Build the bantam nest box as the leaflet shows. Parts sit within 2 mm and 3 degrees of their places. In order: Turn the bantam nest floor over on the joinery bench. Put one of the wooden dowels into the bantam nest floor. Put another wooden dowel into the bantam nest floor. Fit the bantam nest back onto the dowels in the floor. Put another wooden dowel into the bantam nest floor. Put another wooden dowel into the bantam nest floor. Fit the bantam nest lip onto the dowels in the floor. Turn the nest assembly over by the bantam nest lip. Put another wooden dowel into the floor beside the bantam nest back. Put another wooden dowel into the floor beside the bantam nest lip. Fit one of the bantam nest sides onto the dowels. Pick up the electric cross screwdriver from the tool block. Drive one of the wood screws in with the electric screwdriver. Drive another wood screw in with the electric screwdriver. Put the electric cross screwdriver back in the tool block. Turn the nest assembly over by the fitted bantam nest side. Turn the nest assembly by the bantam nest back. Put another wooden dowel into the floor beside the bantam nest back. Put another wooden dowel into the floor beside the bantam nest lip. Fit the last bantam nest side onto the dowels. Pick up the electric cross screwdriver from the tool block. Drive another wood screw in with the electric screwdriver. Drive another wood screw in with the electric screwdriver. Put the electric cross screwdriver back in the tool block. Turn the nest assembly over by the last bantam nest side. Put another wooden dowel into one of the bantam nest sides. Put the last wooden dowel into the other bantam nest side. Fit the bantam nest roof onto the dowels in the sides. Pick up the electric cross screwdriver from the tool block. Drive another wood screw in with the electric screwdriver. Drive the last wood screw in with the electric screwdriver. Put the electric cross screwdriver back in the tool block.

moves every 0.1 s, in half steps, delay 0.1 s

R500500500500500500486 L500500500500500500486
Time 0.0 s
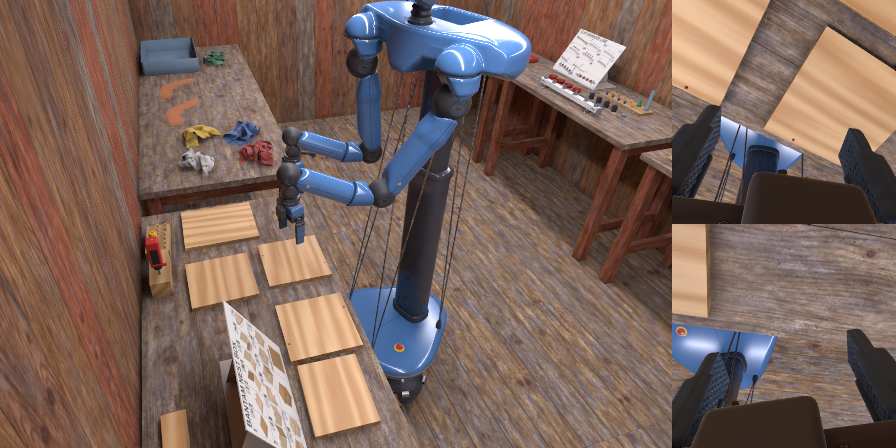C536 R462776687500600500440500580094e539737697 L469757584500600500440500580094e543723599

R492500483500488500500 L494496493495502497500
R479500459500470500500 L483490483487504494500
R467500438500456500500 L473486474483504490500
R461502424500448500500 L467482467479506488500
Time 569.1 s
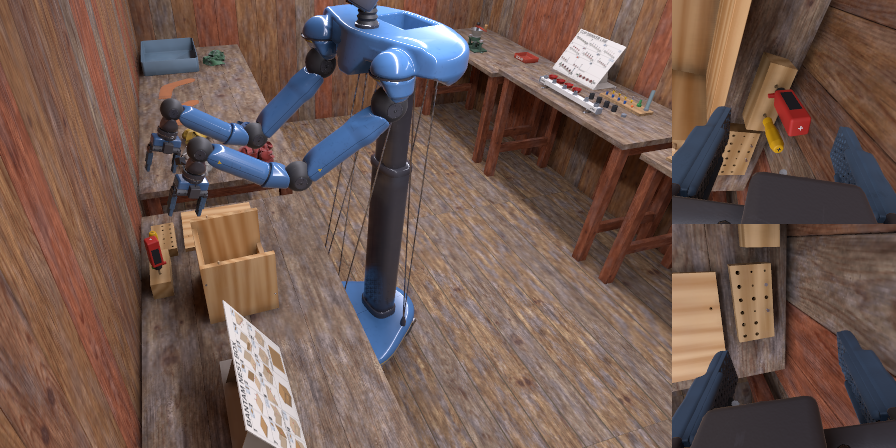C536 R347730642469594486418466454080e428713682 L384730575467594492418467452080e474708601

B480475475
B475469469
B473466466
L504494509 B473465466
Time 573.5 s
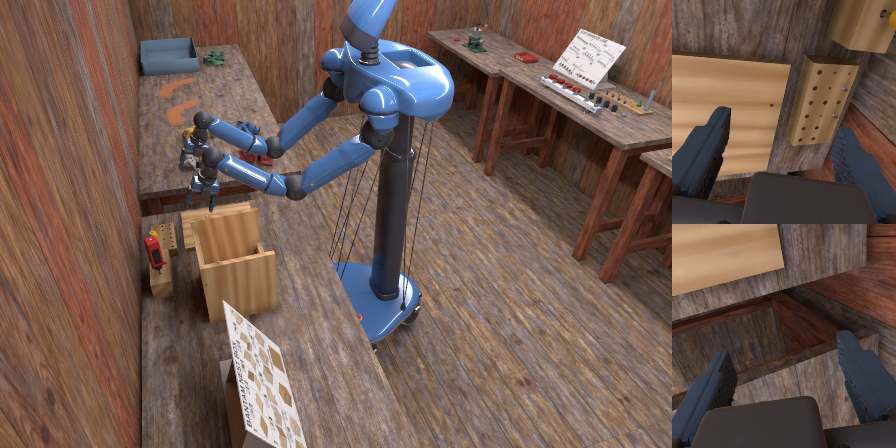C536 R351772713467594492411466470080e438755735 L375772641466594498411467469080e468749646

R512526504501500494500 L512528502501500494500
R523552507504500486500 L524554503500500486500
R531570510505500482500 L534570505501500482500
R537580511505500480500 L538578505501500480500
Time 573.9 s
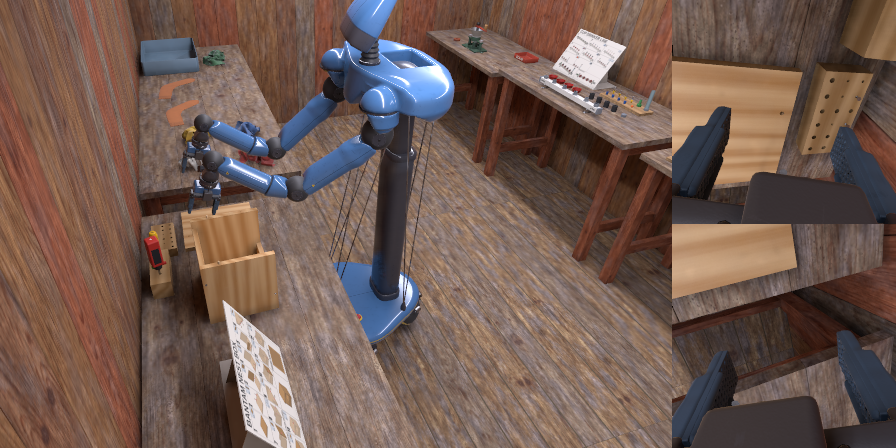C536 R354779714474596493409473470080e441757736 L379779641472596498409473469080e470752647

R540588514505500478500 L542590504501500476500
R542592514505500478500 L542590504501500476500
R538584514505500478500 L538584505501502478500
R533572513505500480500 L534572505501502482500
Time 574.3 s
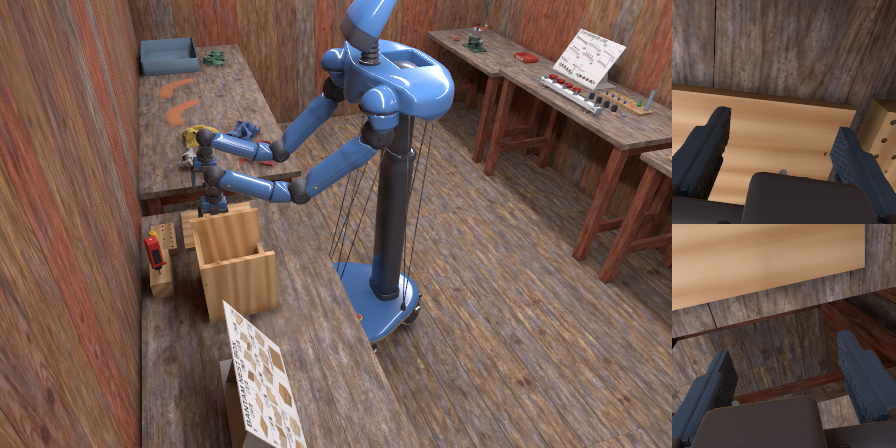C536 R363799717490599497406489469080e445762737 L388799642490599499406490469080e473755647

R527556510504500486500 L528556504502500486500
R521542507503500490500 L522544503502500488500
R512522504 L512522502
R504506501500500498500 L504506501
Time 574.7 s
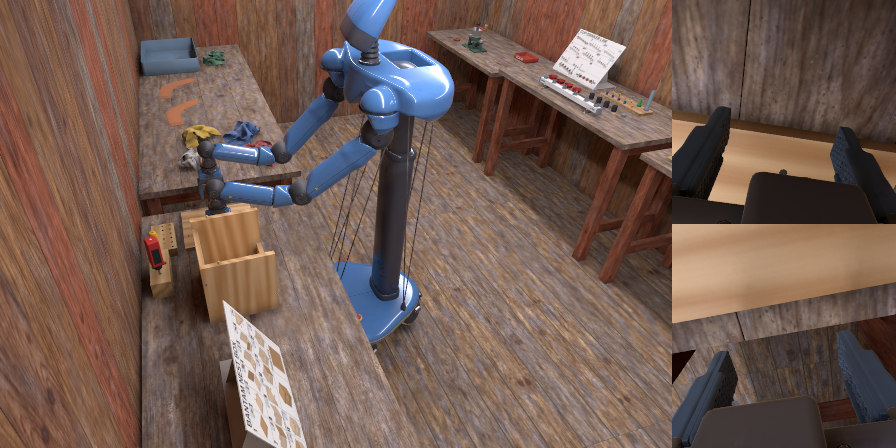C536 R368811719500600500405500469080e446763738 L393811643500600500405500469080e473755647

hold
L500498500
R500504500 L500502500
R501522494 L497522506
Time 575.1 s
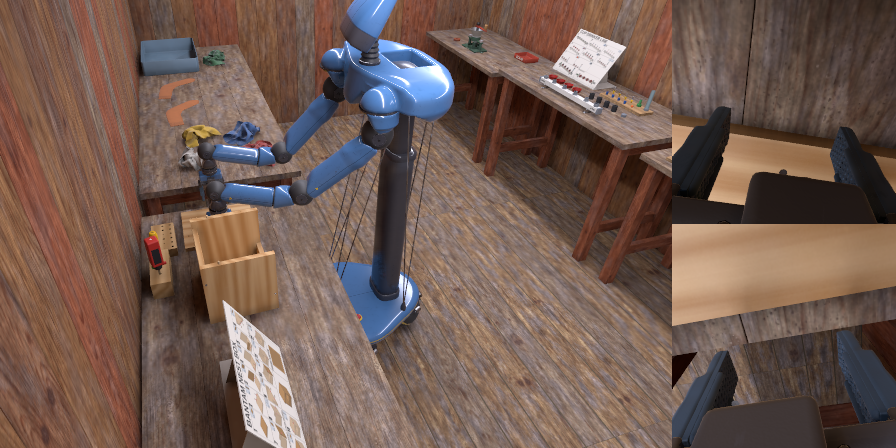C536 R369811719500600500405500469080e446763738 L393811643500600500405500470080e473755647

R503542490 L496542512
R503546490 L497546510
R503538492 L497540508
R503524490 L497524510
